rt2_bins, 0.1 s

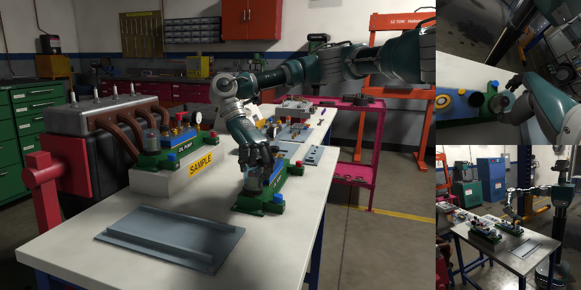R 402 -309 100, 0 1 -100, -74 67 1, 58, tips 15 10 124, 24 83 125, 6 83 125, -10 40 65, -21 39 58. Base. Camera 365 442 392, 16 -94 -28, -99 -17 -1

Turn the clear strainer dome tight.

0 128 128 128 128 128 168 101 128 128 128 128 128 128 128 128 128 128 128 128 128 128 128 128 128 128
